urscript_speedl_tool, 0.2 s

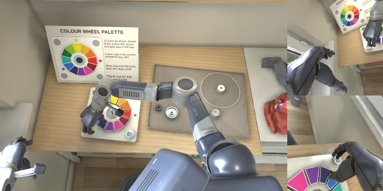R -216 1017 311, 0 100 0, -70 0 -72, 44, tips 15 17 124, 24 76 125, 7 76 125, -10 40 66, -22 39 60. L -378 796 130, 0 100 0, 33 0 -94, 96, tips 15 12 123, 21 -106 124, 4 -106 125, -13 -107 122, -28 -104 102. Base. Camera 1847, 0 91 41, 100 0 0

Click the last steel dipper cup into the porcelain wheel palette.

speedl(in_tool([0.163, -0.209, 0.000, 0.00, 0.00, 0.00]), a=5) # right
rq_move(138) # right
set_thumb([0.000, 0.000, 0.000]) # right
set_index([0.000, 0.000, 0.000]) # right
set_middle([0.000, 0.000, 0.000]) # right
set_ring([0.000, 0.000, 0.000]) # right
set_little([0.000, 0.000, 0.000]) # right
speedl(in_tool([0.002, 0.001, -0.001, 0.00, 0.00, 0.00]), a=5) # left
rq_move(0) # left
set_thumb([0.000, 0.000, 0.000]) # left
set_index([0.000, 0.000, 0.000]) # left
set_middle([0.000, 0.000, 0.000]) # left
set_ring([0.000, 0.000, 0.000]) # left
set_little([0.000, 0.000, 0.000]) # left
set_base([0.000, 0.000, 0.00])
